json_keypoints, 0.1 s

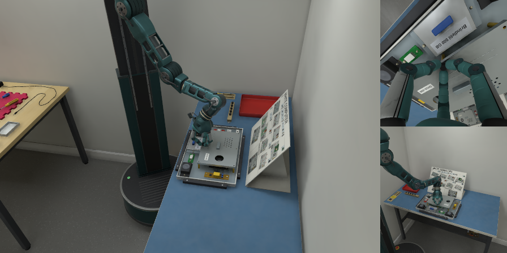R 423 209 70, 0 0 -100, 12 99 0, 11, tips 0 -14 151, 11 6 151, -12 7 150. Base. Camera 1478 -145 1043, -76 21 -62, 30 95 -5
{"arm": {"points": [422.9, 208.2, 190.1, 421.1, 193.3, 70.0, 424.7, 224.0, 70.2], "thumb": [0.0, -14.2, 151.5], "index": [11.2, 6.5, 151.1], "middle": [-12.3, 7.1, 150.5]}, "base": [0.0, 0.0, 0.000]}

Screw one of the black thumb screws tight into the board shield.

{"arm": {"points": [422.7, 208.4, 189.3, 428.8, 192.9, 69.3, 416.1, 224.7, 69.4], "thumb": [0.0, -16.2, 151.0], "index": [12.7, 7.5, 150.6], "middle": [-14.3, 8.1, 150.0]}, "base": [0.2, 0.0, 0.000]}
